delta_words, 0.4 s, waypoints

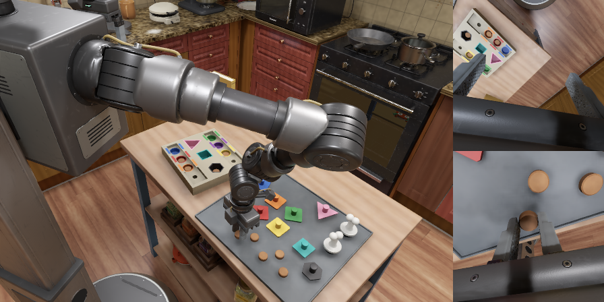R 57 785 577, 0 100 0, 55 0 -83, 26. L -325 341 858, 0 100 0, -92 0 38, 110. Base. Camera 832, 2 64 77, 100 -2 0

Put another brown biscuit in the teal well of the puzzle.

R left 45 up 28 away 137 cw 1 close 2 L left 1 B500500500
